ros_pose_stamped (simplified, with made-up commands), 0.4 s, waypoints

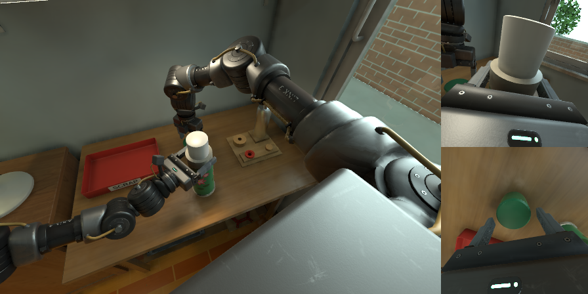R 638 -218 83, 0 0 -100, -86 -50 0, 88. L 449 -184 208, 26 -97 1, -97 -26 0, 83. Base. Camera 114 -41 659, 55 -35 -76, -54 -84 0
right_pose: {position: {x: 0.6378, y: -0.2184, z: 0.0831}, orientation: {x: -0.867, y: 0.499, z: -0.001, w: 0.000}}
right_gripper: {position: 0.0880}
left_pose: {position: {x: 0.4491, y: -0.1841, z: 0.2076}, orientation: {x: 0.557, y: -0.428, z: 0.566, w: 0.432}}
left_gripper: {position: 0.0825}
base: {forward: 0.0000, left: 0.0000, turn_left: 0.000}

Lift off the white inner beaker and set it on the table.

right_pose: {position: {x: 0.5937, y: -0.2358, z: 0.1471}, orientation: {x: -0.867, y: 0.499, z: 0.000, w: 0.000}}
right_gripper: {position: 0.0820}
left_pose: {position: {x: 0.4487, y: -0.1836, z: 0.1984}, orientation: {x: 0.559, y: -0.430, z: 0.563, w: 0.431}}
left_gripper: {position: 0.0726}
base: {forward: 0.0001, left: 0.0000, turn_left: 0.000}
